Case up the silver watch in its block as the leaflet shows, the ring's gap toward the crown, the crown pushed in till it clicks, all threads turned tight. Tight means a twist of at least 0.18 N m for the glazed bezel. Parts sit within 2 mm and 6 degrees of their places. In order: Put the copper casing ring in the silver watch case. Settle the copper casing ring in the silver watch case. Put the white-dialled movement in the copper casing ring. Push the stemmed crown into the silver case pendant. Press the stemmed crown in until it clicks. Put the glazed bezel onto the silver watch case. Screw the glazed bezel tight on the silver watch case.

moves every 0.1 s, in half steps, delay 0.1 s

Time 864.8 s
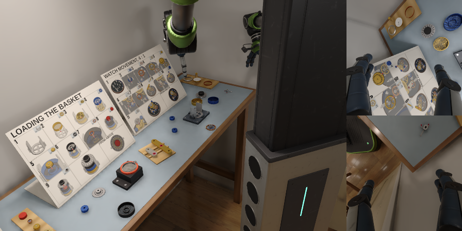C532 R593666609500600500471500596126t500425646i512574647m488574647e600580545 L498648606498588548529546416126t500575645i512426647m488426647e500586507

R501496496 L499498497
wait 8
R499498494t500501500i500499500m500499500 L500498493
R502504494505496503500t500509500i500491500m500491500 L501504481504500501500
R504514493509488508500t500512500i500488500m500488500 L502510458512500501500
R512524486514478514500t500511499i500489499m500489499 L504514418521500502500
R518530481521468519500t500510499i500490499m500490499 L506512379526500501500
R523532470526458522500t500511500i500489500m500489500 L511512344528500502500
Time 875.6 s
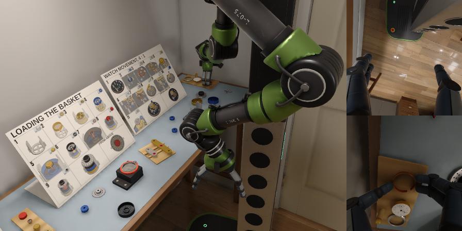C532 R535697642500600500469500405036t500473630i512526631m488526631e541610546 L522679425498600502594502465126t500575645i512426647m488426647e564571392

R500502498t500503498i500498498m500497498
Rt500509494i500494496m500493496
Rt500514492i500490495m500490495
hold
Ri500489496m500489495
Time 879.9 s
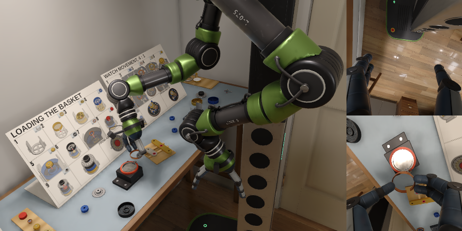C532 R453677470500600500446500584034t500474629i512525631m488526631e519607524 L522679425498600502594502465126t500575645i512426647m488426647e564571392

hold
hold
hold
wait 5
R502500504
hold
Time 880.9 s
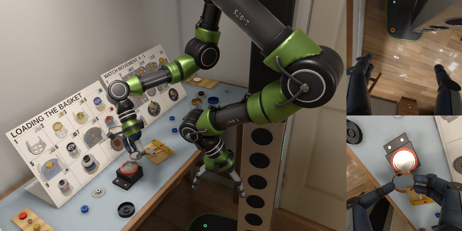C532 R453677469500600500446500584034t500474629i512525631m488526631e519606524 L522679425498600502594502465126t500575645i512426647m488426647e564571392

hold
hold
R492504497
R481510492
R466520485
R458526480
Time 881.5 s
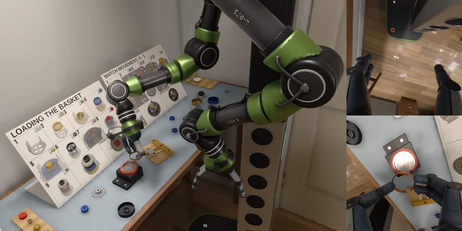C532 R452678469500600500446500584034t500474629i512525631m488526631e518606523 L522679425498600502594502465126t500575645i512426647m488426647e564571392

R464532484
R477532488500498500500
R489528495
R496522500
R500516502
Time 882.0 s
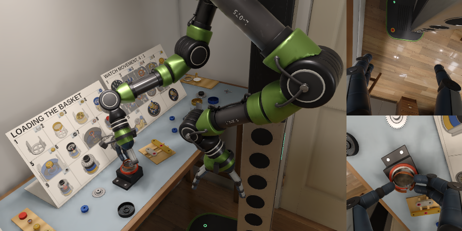C532 R446684466500600500446500584034t500474629i512525631m488526631e509602519 L522679425498600502594502465126t500575645i512426647m488426647e564571392

R502514502
R500510500
R500510500
hold
hold
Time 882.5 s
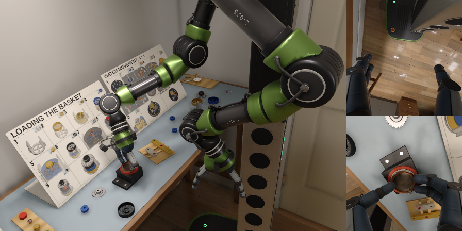C532 R446687466500600500446500584034t500474629i512525631m488526630e508602518 L522679425498600502594502465126t500575645i512426647m488426647e564571392

hold
hold
Rt500507497i500494498m500494498
Rt500501500i500499500m500499500
Rt500498500i500502500m500502500
R502500502t500497500i500503500m500503500
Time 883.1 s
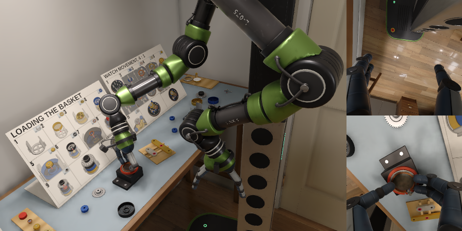C532 R446687466500600500446500584034t500474629i512525631m488526631e508602518 L522679425498600502594502465126t500575645i512426647m488426647e564571392

Rt500496500i500504500m500504500
hold
Rt500496501
Ri500502500
Ri500501500
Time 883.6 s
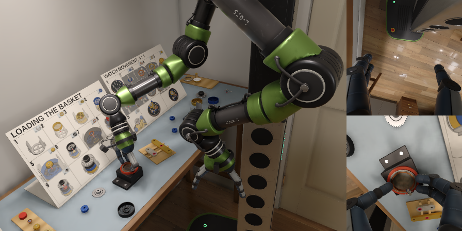C532 R446688466500600500446500584042t500470629i512529631m488529631e508602518 L522679425498600502594502465126t500575645i512426647m488426647e564571392

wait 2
R500480502498500502500t500498500i500502500m500502500
R503458510496498504500
R512436541493492511500m500502500
R523424582490486517500
R533434627491478525500
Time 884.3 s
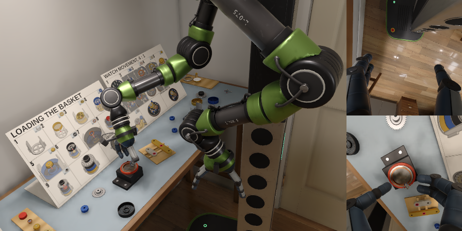C532 R446681468497600497444500583047t500467629i512531631m488531631e512604521 L522679425498600502594502465126t500575645i512426647m488426647e564571392

R543452658493474529500
R549472676497470530500
R549484682501470532500
R549490682509468531500
R549492682515466533500
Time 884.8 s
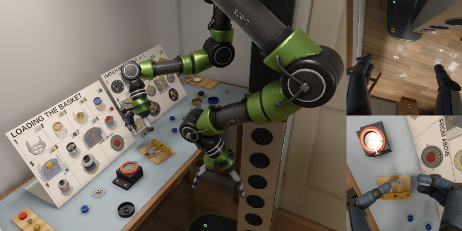C532 R453673500478597491430491571047t500467629i512532631m488532631e535610534 L522679425498600502594502465126t500575645i512426647m488426647e564571392

R551494680525466530500
R555494679531466525500
R561494677538466520500
R567496676542466514500
R578498671547468505500
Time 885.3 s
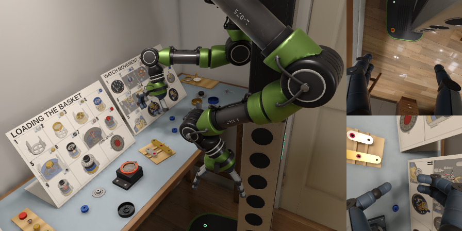C532 R463671536461592499420466549047t500467629i512532631m488532631e555610535 L522679425498600502594502465126t500575645i512426647m488426647e564571392

R588498666548468497500
R597498659549468487500
R604498652548468479500
R612498647543468471500
R618500645536468464500
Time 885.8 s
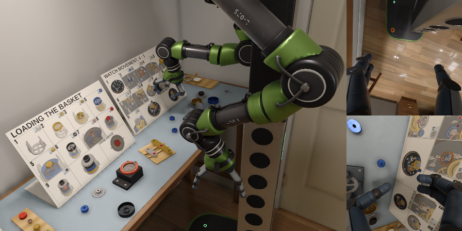C532 R481671569462591518411459518047t500467629i512532631m488532631e564607527 L522679425498600502594502465126t500575645i512426647m488426647e564571392

R616500647530468459500
R614502649522468456500
R609502654511468455500
R601504658501468456500
R590506666492468461500
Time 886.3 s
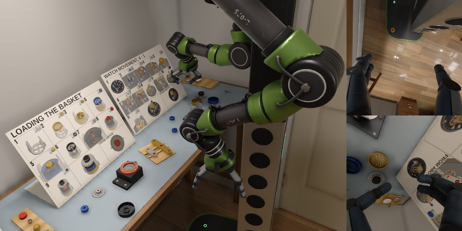C532 R503671598481595526402482491047t500467629i512532631m488532631e559608521 L522679425498600502594502465126t500575645i512426647m488426647e564571392

R577508675486468465500
R563510682481468472500
R551514684477468476500
R540520673476472482500
R532526652478476486500
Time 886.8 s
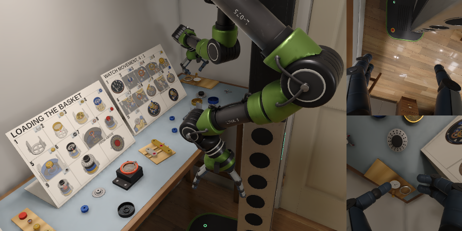C532 R516673633496599512405499470047t500467629i512532631m488532631e541610540 L522679425498600502594502465126t500575645i512426647m488426647e564571392

R524530610481484492500
R515532571485488493500
R508522535492494497500
R503512514
hold
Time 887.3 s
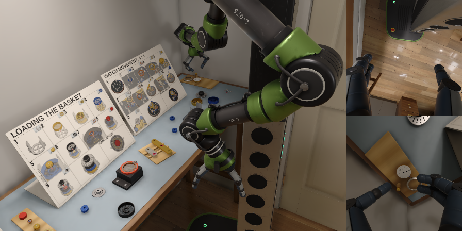C532 R520679651500600500408500461047t500467629i512532631m488532631e533606564 L522679425498600502594502465126t500575645i512426647m488426647e564571392

hold
hold
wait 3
R498498498
R498498496
hold
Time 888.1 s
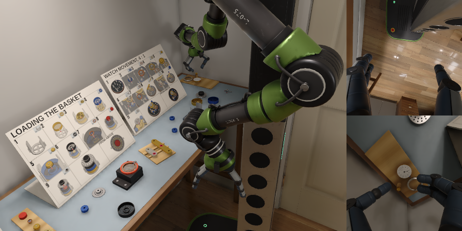C532 R520680651500600500408500461047t500467629i512532631m488532631e532605565 L522679425498600502594502465126t500575645i512426647m488426647e564571392

hold
hold
R500500498
R500508498e500510500 L500510498e500510500
R500522498e500522500 L500522498e500522500
R500532500e500532500 L500532498e500532500
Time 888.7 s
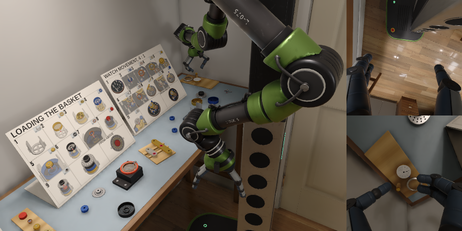C532 R520680651500600500408500461047t500467629i512532631m488532631e532606564 L522679425498600502594502465126t500575645i512426647m488426647e564571392

R500528500e500532500 L500530500e500530500
L500518500
hold
hold
hold
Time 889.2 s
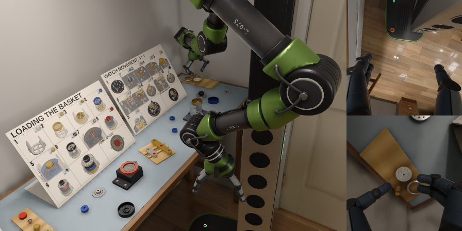C532 R520684651500600500408500461047t500467629i512532631m488532631e532610565 L522684425498600502594502465126t500575645i512426647m488426647e564576393

hold
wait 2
R500512498 L500500498
R502524498
R502534496
R502538498
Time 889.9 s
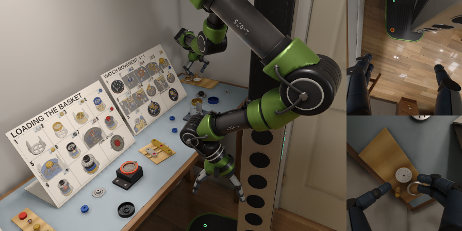C532 R520686650500600500408500461047t500467629i512532631m488532631e532610565 L522684425498600502594502465126t500575645i512426647m488426647e564576392

R500536498
R500532498
R500526498
R500518498
R500510498
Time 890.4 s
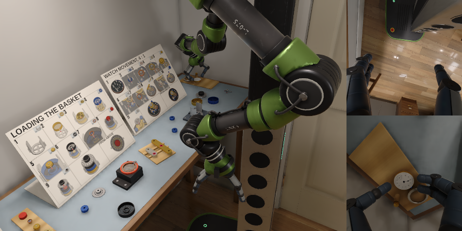C532 R520693650500600500408500461047t500467629i512532631m488532631e532610567 L522684425498600502594502465126t500575645i512426647m488426647e564576392

hold
hold
hold
Rt500504500i500496500m500496500
Rt500512500i500488500m500488500
Rt500512500i500488500m500488500
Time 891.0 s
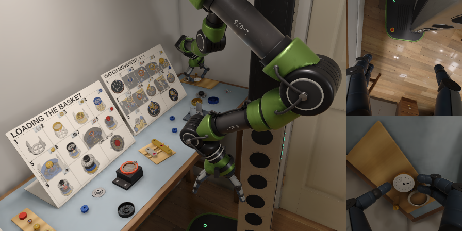C532 R520695650500600500408500461046t500468629i512531631m488531631e531610567 L522684425498600502594502465126t500575645i512426647m488426647e564576392

Rt500512500i500488500m500488500
Rt500502499i500498499m500498499
Rt500503497i500498497m500497497
Rt500504496
Rt500508497i500494498m500493498
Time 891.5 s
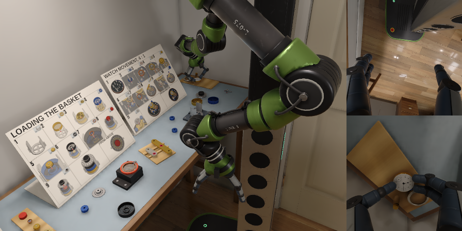C532 R520694650500600500408500461030t500476630i512523631m488524631e531610567 L522684425498600502594502465126t500575645i512426647m488426647e564576392

Ri500493498m500493498
hold
Rt500509496i500492497m500491497
hold
Rt500511496i500491497
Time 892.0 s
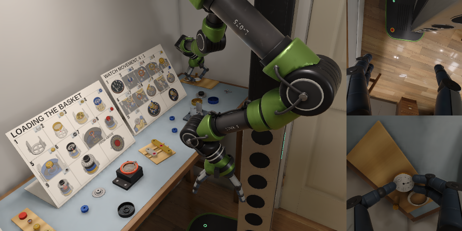C532 R520694650500600500408500461030t500476629i512523631m488524631e531610567 L522684425498600502594502465126t500575645i512426647m488426647e564576392

R500498500
R500482498502500500500t500512495i500490496m500490496
R500460496504502502500
R498422482512510503500t500513493m500489495
R494392462519518506500
R488392419523524508500t500514493i500489495m500488495
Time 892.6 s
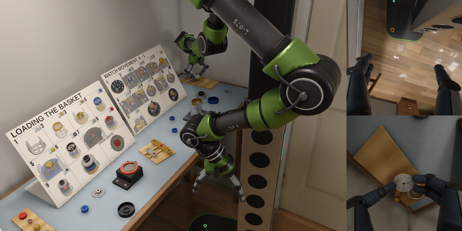C532 R520687649499600504407501463030t500476630i512523631m488524631e533611564 L522684425498600502594502465126t500575645i512426647m488426647e564576392

R479410377525530511500
R472440346526534515500t500515492i500488495
R466462331524536520500
R458478327519538524500t500516491i500487494m500487494
R448486330515538529500
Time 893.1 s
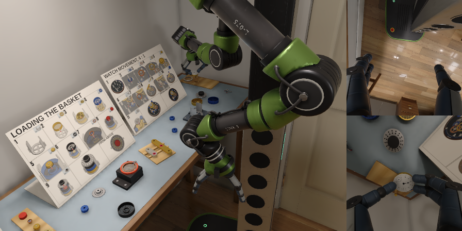C532 R515673624493597522401496484030t500476630i512523631m488524631e542615537 L522684425498600502594502465126t500575645i512426647m488426647e564576392

R433492336508540533500
R421494341502540538500
R412496348492540541500
R402498355484540544500
R397500360474540543500
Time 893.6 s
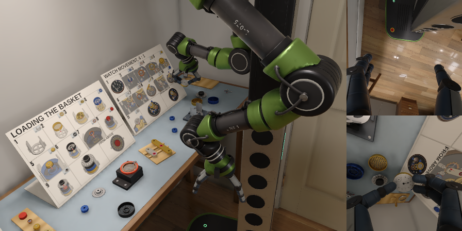C532 R499671592477592531404473510030t500476630i512523631m488524631e559613521 L522684425498600502594502465126t500575645i512426647m488426647e564576392

R393502360468540540500
R393502360459538534500
R395502358455538529500
R400502354450538521500
R408502349449538513500
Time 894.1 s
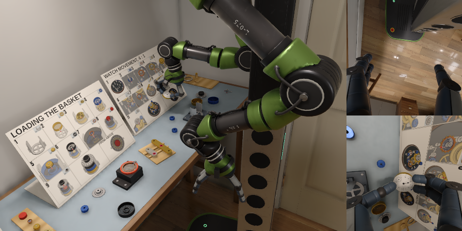C532 R478671564462590519420457543030t500476630i512523631m488524631e564612526 L522684425498600502594502465126t500575645i512426647m488426647e564576392

R419502344450540503500
R427502339451540495500
R440504333454540487500
R448504328458540482500
R456506326463540478500
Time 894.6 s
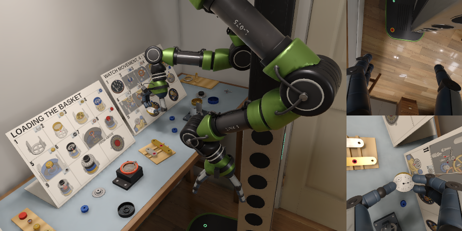C532 R463672533464593501437475574030t500476630i512523631m488524631e558614534 L522684425498600502594502465126t500575645i512426647m488426647e564576392

R461506323471540473500
R463506323479538470500
R463506321485538469500
R463506321491536469500
R465508323497536470500
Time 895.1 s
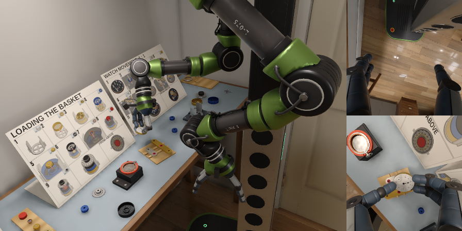C532 R455673498481598495457497590030t500476630i512523631m488524631e544615537 L522684425498600502594502465126t500575645i512426647m488426647e564576392

R467514335501532472500
R473518354503526476500
R479524392504520481500
R489526429505514487500
R494520464
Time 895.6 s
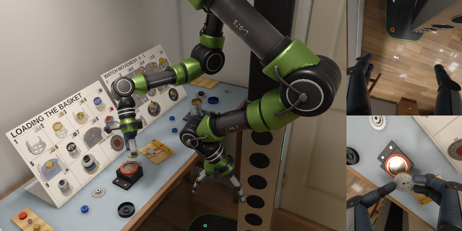C532 R450677469498600499475500597030t500476630i512523631m488524631e524613527 L522684425498600502594502465126t500575645i512426647m488426647e564576392

R498510484
hold
hold
hold
hold
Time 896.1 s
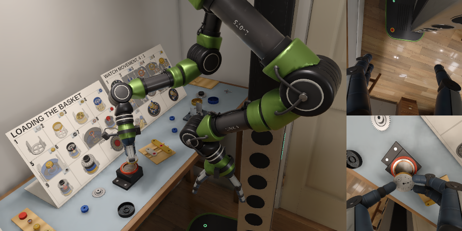C532 R449679466500600500478500597030t500476630i512523631m488524631e521612524 L522684425498600502594502465126t500575645i512426647m488426647e564576392

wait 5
R502500504
hold
hold
hold
R492506501
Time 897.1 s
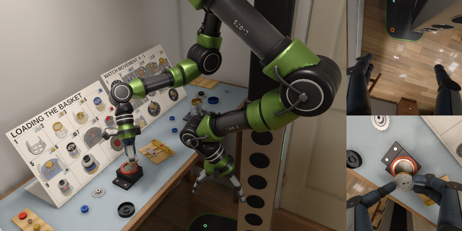C532 R449679466500600500478500597030t500476630i512523631m488524631e521612524 L522684425498600502594502465126t500575645i512426647m488426647e564576392

R482516500
R480524498
R482530500
R490528501
R496522500
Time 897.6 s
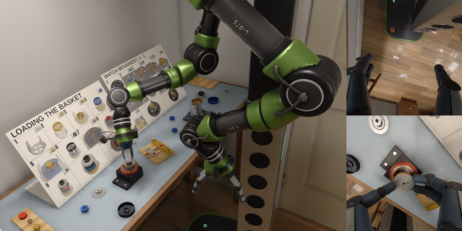C532 R446683466500600500478500597030t500476630i512523631m488524631e518611523 L522684425498600502594502465126t500575645i512426647m488426647e564576392

R500518500
R502514502
R502512502
R502510502
R500508502
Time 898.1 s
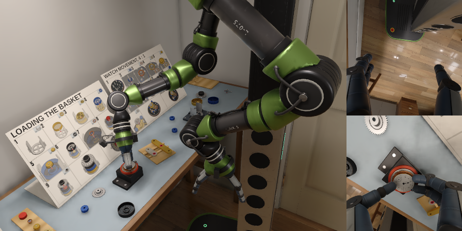C532 R446686466500600500478500597030t500476630i512523631m488524631e516611522 L522684425498600502594502465126t500575645i512426647m488426647e564576392

R500506502
hold
hold
hold
Rt500509496i500493498m500493498
Rt500501500i500499500m500499500
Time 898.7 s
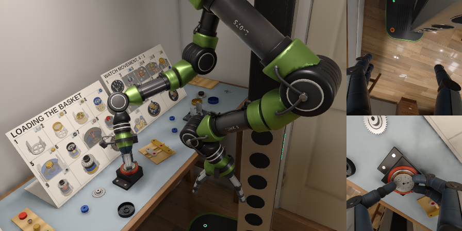C532 R446687466500600500478500597030t500476630i512523631m488524631e516610522 L522684425498600502594502465126t500575645i512426647m488426647e564576392

Rt500498500i500501500m500501500
Rt500497500i500503500m500503500
R502502502t500495500i500505500m500505500
Rt500494501i500506500m500506500
Rt500494500i500505499m500505499
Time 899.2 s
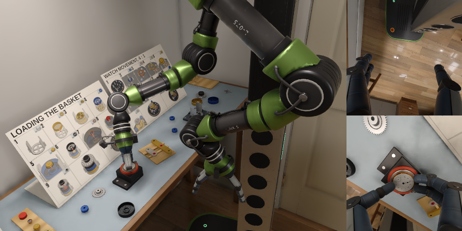C532 R446687466500600500478500597036t500474629i512526631m488527631e516610522 L522684425498600502594502465126t500575645i512426647m488426647e564576392

Ri500503499m500502499
Rt500495500i500500499m500500499
Rt500499500i500499500m500499500
Rt500501500m500499500
hold
hold
Rt500501500
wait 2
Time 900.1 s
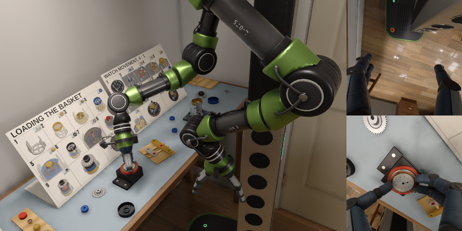C532 R446688466500600500478500597042t500470629i512529631m488529631e516611522 L522684425498600502594502465126t500575645i512426647m488426647e564576392

R500480502500498500500t500508500i500495500m500492500
R503458506t500510500m500490500
R506424523498496504500t500505500i500495500m500495500
R513400551497496506500t500504500i500495500m500496500
R524404594497494510500i500495500
R534422631497492510500t500503499i500499499m500498499
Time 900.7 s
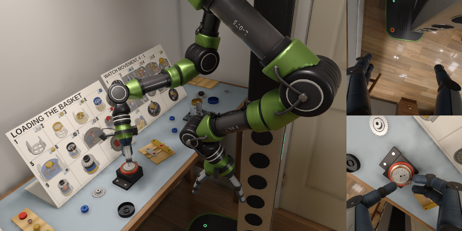C532 R446678468498600499476500597027t500478629i512523631m488521631e520612525 L522684425498600502594502465126t500575645i512426647m488426647e564576392

R540448657501490512500t500501500i500498500m500499500
R544466668503488514500
R544478674509488513500t500499501
R544482674514488515500
R544486674520488514500
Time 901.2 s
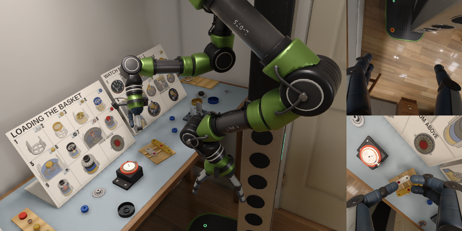C532 R453667498489599498470498595022t500480629i512519631m488519630e538615535 L522684425498600502594502465126t500575645i512426647m488426647e564576392

R546486674526488513500
R548488672531488511500
R552488672535488510500
R560490669543490508500
R566492666547490503500
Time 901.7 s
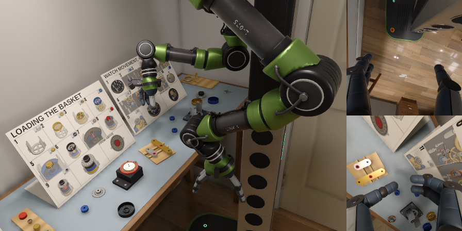C532 R461664529480597511463483591022t500480630i512519631m488519630e552615536 L522684425498600502594502465126t500575645i512426647m488426647e564576392

R573494661552492497500
R581496658555492492500
R588498654557492486500
R594500651558492480500
R598502649557492472500
